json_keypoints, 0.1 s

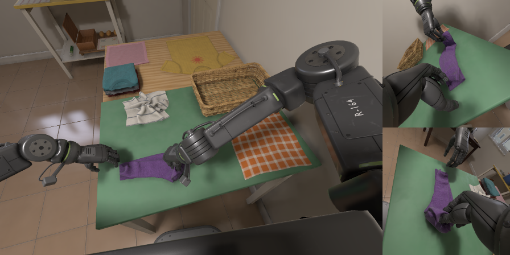R 349 7 866, -8 -13 -99, 57 81 -15, 0, tips 13 34 106, 18 47 107, 3 46 106, -11 38 103, -23 40 92. L 388 245 857, 0 0 -100, -19 98 0, 49, tips 13 -9 105, 18 -70 105, 3 -70 105, -11 -70 102, -23 -72 92. Base. Head -8 55. Camera 125 -8 1412, 57 -8 -82, -14 -99 0
{"right": {"points": [358.0, 22.7, 984.8, 343.0, -0.8, 867.6, 354.5, 15.5, 864.6], "thumb": [13.4, 33.6, 106.1], "index": [17.9, 46.8, 106.8], "middle": [3.4, 46.0, 106.1], "ring": [-10.9, 38.2, 102.7], "little": [-23.0, 39.8, 92.0]}, "left": {"points": [387.6, 245.0, 976.9, 381.0, 278.3, 856.8, 394.2, 211.1, 857.0], "thumb": [12.5, -8.5, 104.7], "index": [17.5, -69.6, 105.4], "middle": [2.9, -69.7, 105.4], "ring": [-10.6, -69.8, 102.3], "little": [-23.1, -71.7, 91.7]}, "base": [0.0, 0.0, 0.000], "head": [-0.139, 0.958]}

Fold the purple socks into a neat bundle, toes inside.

{"right": {"points": [380.2, 65.3, 990.6, 360.0, 25.5, 878.8, 369.1, 42.7, 872.8], "thumb": [14.0, 52.5, 100.1], "index": [16.8, 34.9, 102.7], "middle": [3.2, 39.8, 103.0], "ring": [-10.8, 38.0, 102.6], "little": [-22.8, 39.2, 92.0]}, "left": {"points": [387.2, 244.8, 977.0, 380.6, 278.2, 857.0, 393.9, 210.8, 857.1], "thumb": [12.6, -8.6, 104.7], "index": [17.4, -70.2, 104.9], "middle": [3.0, -69.8, 105.4], "ring": [-10.2, -69.7, 102.4], "little": [-22.8, -71.4, 91.3]}, "base": [0.0, 0.1, 0.000]}
